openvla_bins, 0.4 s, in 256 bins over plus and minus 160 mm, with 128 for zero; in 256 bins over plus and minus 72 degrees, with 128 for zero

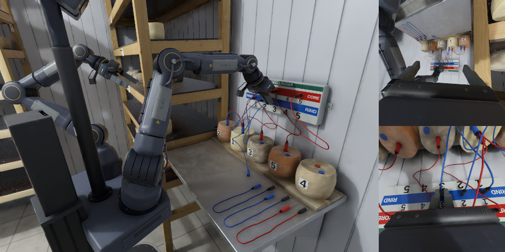R 358 -111 861, 62 59 52, -42 -30 85, 10. L -262 -192 848, 84 52 14, 6 -36 93, 110. Base. Camera 1404, -5 -93 -36

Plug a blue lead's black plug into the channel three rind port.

140 125 133 128 128 127 1 127 128 128 128 128 128 255 128 128 128
